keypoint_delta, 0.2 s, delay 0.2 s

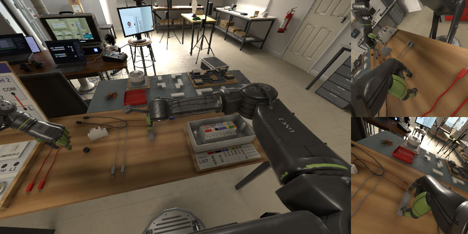R -127 471 394, -24 97 -4, -11 1 99, 35, tips 15 12 124, 15 80 125, 7 44 74, -10 40 66, -21 39 59. L -491 489 279, -1 100 0, -100 -1 9, 28, tips 15 -17 124, 15 -77 125, 6 -44 74, -10 -40 66, -21 -39 60. Camera 564, 0 73 69, 100 0 0

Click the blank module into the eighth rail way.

R502533500500500510502499492t500506500i500493500m500500499r500500500l500500500 L500500500495500501504500500t500500500i500500500m500500500r500500500l500500500
